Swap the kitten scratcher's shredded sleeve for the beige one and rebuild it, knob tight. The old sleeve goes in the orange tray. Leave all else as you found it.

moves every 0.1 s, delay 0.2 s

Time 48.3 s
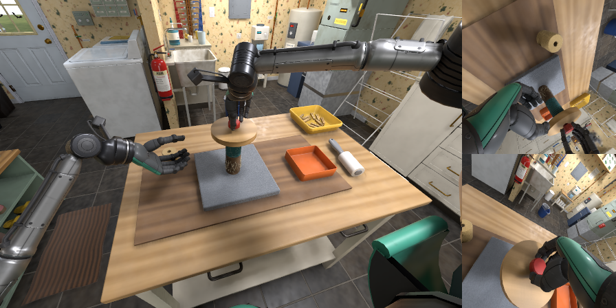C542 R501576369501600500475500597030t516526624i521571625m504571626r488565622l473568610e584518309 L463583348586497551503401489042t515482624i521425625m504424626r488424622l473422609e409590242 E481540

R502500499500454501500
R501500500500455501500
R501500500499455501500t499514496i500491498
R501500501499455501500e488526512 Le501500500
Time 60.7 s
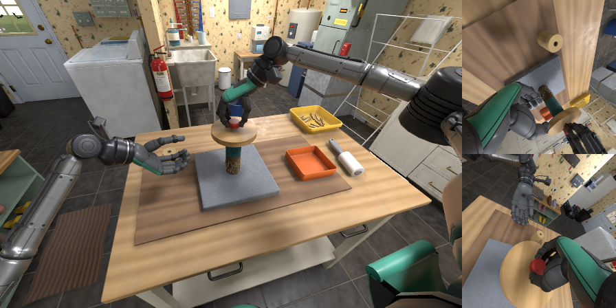C542 R502575369500600500402500478030t518525624i521569625m504571626r488564622l472565609e581534314 L463584348586497551503401489042t515482624i521425625m504424626r488424622l473422609e409591242 E481540

R500498501499490500500t499499500i500501500r500502500l500502500e488497504
R499499500500519500500t499498500i500501500m500502500r500503500l500503500
R500499499501540499500t499498500i500502500m500503500r500503500l500503500
R500500498501550500500t499496500i500505500m500505500r500505500l500505500
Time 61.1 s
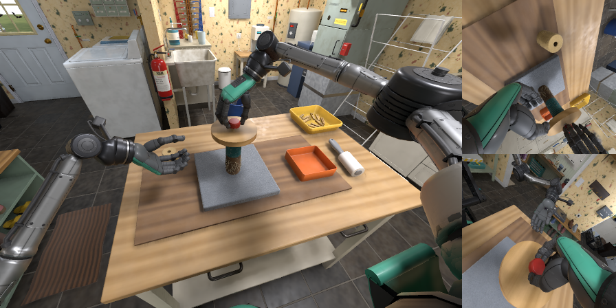C542 R502575369500600500404500472034t518523624i521571625m504572626r488566622l472567609e577533315 L463584348586497551503401489042t515482624i521425625m504424626r488424622l473422609e409591242 E481540

R499499498501551500500t499493500i500507500m500505500r500511500l500512500e531488483
R498499499500548500500t498495500i500505500m500503500
R497499499501547501500i500502500
R498501499501547500500i500499500
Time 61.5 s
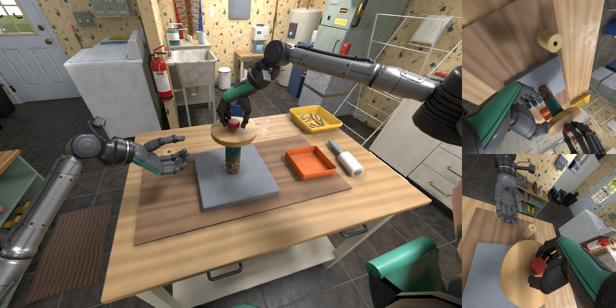C542 R502575369501600500410501544046t516517624i521578626m503578626r487576622l472578609e590530309 L463584348586497551503401489042t515482624i521425625m504424626r488424622l473422609e409591242 E481540

R499499501501547500500e495487501
R499499501501550499500
R499499501501554499500e472486513
R498498502501556499500
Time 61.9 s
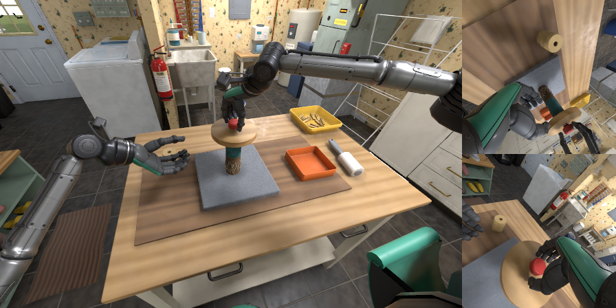C542 R501575368500600499461501592046t515516624i521577626m503578626r488578622l472580609e588525309 L463584348586497551503401489042t515482624i521425625m504424626r488424622l473422609e409591242 E481540

R499499502501556499500e455489517
R499499502500556498500
R500499502500556498500t500503500i500497500m501496500r500497500l500497500e447495513
R500500501500556498500t500505500i500495500m501494500r500495500l500495500
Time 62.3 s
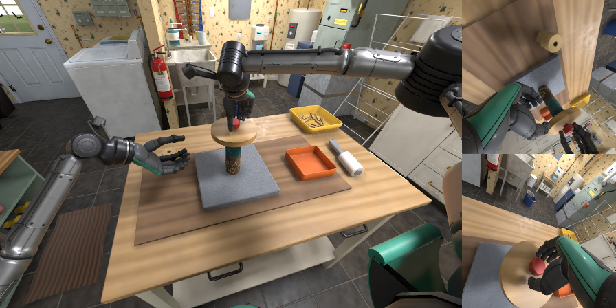C542 R501575369499600500542501591046t515516624i521577626m503578626r488578622l472580609e571520316 L463584348586497551503401489042t515482624i521425625m504424626r488424622l473422609e409591242 E481540

R500500500500554498500t500505500i500494500m500494500r500495500l500495500e446492504
R500500499499548499500t500505500i500494500m500494500r500495500l500495500e452486498
R500497500500536499500t500504500i500495500m500495500r500495500l500495500e464490496
R500499499500507499500t500504500i500499500m500499499r500496500l500496500
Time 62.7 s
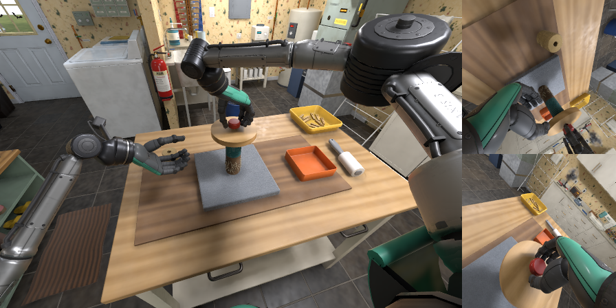C542 R501576370499600500594501534035t515521624i521571626m504572626r488572622l472574609e550517317 L463584348586497551503401489042t515482624i521425625m504424626r488424622l473422609e409591242 E481540

R499498499500477500500t500502500i500498500m500497499r500495500l501495500
R500499498499457500500t500508498i500494498m500495498r500495500l501495500e534487496
R500499497499448500500t500514496i500490497m500494498
R499499497500445500500t500516496i499490498m500494498
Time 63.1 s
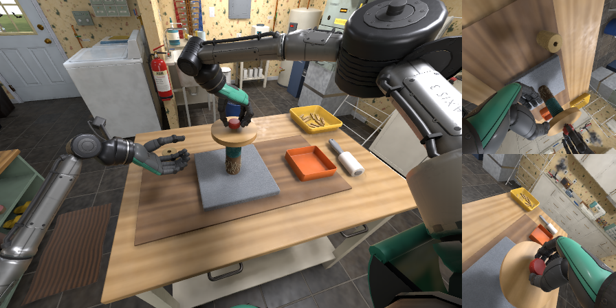C542 R501575370500600500579500562031t516524624i521569625m504570626r488565622l473567609e553513316 L463584348586497551503401489042t515482624i521425625m504424626r488424622l473422609e409591242 E481540

R500499497500444501500i499490498m500494498r500498500l500498500
R501499497499444501500r500499500
R501499497499445500500e548512486
R501500497500445500500t499514497
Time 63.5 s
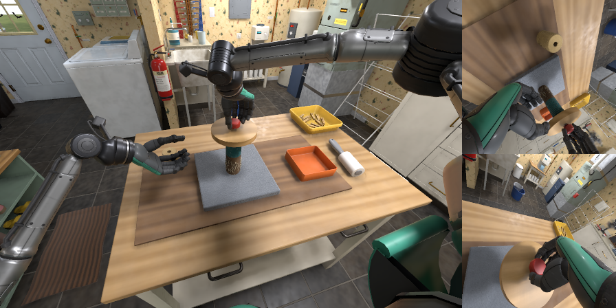C542 R501575369500600500518500598030t517525624i521569626m503570625r488563622l473565609e575514312 L463584348586497551503401489042t515482624i521425625m504424626r488424622l473422609e409591242 E481540

R501500498499446501500t498512497i500490498e534515487
R502499498499450501500i500491498m501494499
R502500499499454501500t499511497
R502500500499455501500t499510498i499492498
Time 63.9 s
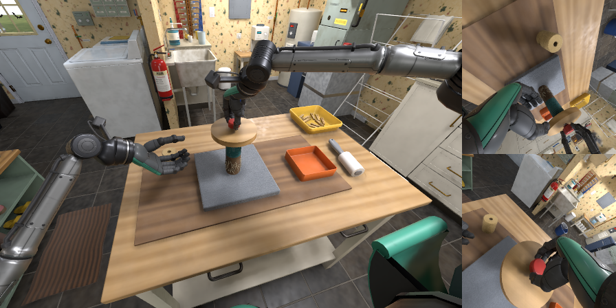C542 R501575368501600500442501582030t515525624i521569626m504571626r488563622l473565609e589520307 L463584348586497551503401489042t515482624i521425625m504424626r488424622l473422609e409591242 E481540

R502499500499455501500t499509498
R502499501499455501500i500493499m500495499e490525510 Le499500500
R502500501499451501500
R502500502499448501500t499508498i500495499m500497499
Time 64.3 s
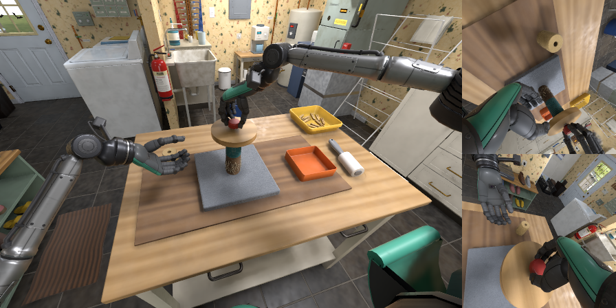C542 R502575369501600500402501520030t515524624i521569626m504570626r488563622l473565609e588528310 L463584348586497551503401489042t515482624i521425625m504424626r488424622l473422609e409591242 E481540

R502499502499452501500t500503499i499498499m500499499
R501499502499461501500t499500500i499501500m500501500
R500499501499489500500t499499500m500501500r500502500l500502500
R500500500499520499500t498498500i500501500m500502500r500503500l500503500
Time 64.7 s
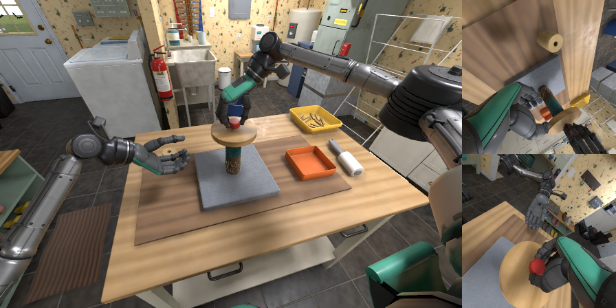C542 R502575369500600501409500459033t517522624i521570626m504571626r488563622l473565609e574534316 L463584348586497551503401489042t515482624i521425625m504424626r488424622l473422609e409591242 E481540

R501500499500541499500t498498500i500502500m500503500r500503500l500503500e536492485
R500500498500551500500t499495500i500505500m500505500r500506500l500506500
R499499498501551501500t500494500i500507499m500505500r500511500l500512500
R499500499501548500500t500496500r500511500
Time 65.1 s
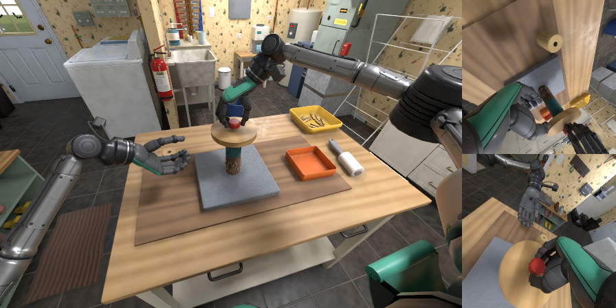C542 R502576369501600500402501520041t515519624i521574626m504575626r488569622l473571609e585532312 L463584348586497551503401489042t515482624i521425625m504424626r488424622l473422609e409591242 E481540

R498500500500547500500i500502500e511486491
R498500500500547500500l500502500
R499499500501547500500
R499499501501550499500
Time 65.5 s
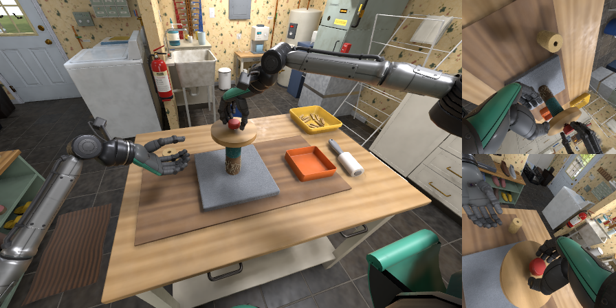C542 R501575368500600499431501573047t515516624i521578625m504577626r488578622l473579609e591526308 L463584348586497551503401489042t515482624i521425625m504424626r488424622l473422609e409591242 E481540

R499499501501553499500e471485513
R499499502501554499500
R499499502501555498500e455487516
R499500502500556498500
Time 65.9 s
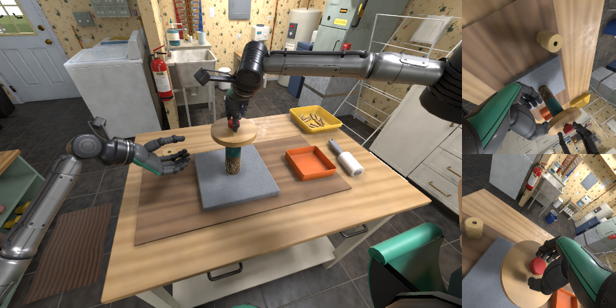C542 R501575369499600500511500599047t515516624i521578626m504577626r488578622l473580609e581521312 L463584348586497551503401489042t515482624i521425625m504424626r488424622l473422609e409591242 E481540

R500499502500556498500t500504500i500497500m500496500r500497500l500498500
R501500501500556499500t500506500i500495500m500494500r500491500l500492500e448501510
R501500500500555499500i500495500m500494500r500495500l500491500e446495505
R500500500499548498500t500505500i500494500m500494500r500495500l500496500e451491499
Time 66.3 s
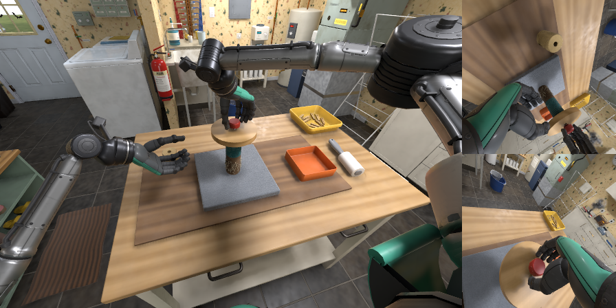C542 R501575370499600501575501566040t515519625i521575626m504574626r488575622l473577609e560519317 L463584348586497551503401489042t515482624i521425625m504424626r488424622l473422609e409591242 E481540

R500498500499538498500t500504500i500494500m500495500r500496500l500497500e460491496
R500498499500522499500t500504500m500499499
R499498499500508500500t500503499i500498499m500497498r500494500l500494500
Rt501509498i500495499m500495498
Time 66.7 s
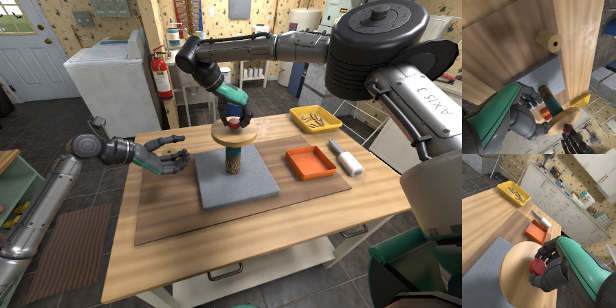C542 R501575370500600500599500517032t515523625i521570626m504571627r488568622l473570609e544516316 L463584348586497551503401489042t515482624i521425625m504424626r488424622l473422609e409591242 E481540

Rt502514496i499492498m500493498l500497500
R499499498500497500500t502515496
R499499498500484500500i499491498m501493498
R500499498500470500500t500513497m501492498e523486497
